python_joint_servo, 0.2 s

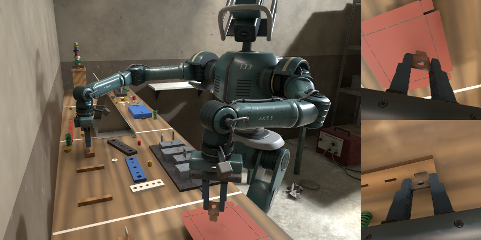R joints 85 45 -93 60 -90 83 -142, 575 -378 907, 0 0 -100, 40 92 0, 25. L joints 85 34 -77 52 81 -95 53, 607 316 973, -1 0 -100, 58 -81 -1, 25. Torso joints 403. Base. Camera 1041 649 1344, -67 -68 -30, -72 70 1
right.servo_j([1.477, 0.784, -1.620, 1.039, -1.572, 1.440, -2.476])
right.gripper.move(0.025)
left.servo_j([1.481, 0.595, -1.352, 0.915, 1.408, -1.666, 0.926])
left.gripper.move(0.025)
torso.move(0.403)
base.move(0.000, 0.000, 0.000)

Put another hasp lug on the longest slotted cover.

right.servo_j([1.545, 0.799, -1.603, 1.067, -1.564, 1.521, -2.465])
right.gripper.move(0.000)
left.servo_j([1.496, 0.627, -1.337, 1.046, 1.422, -1.713, 0.952])
left.gripper.move(0.001)
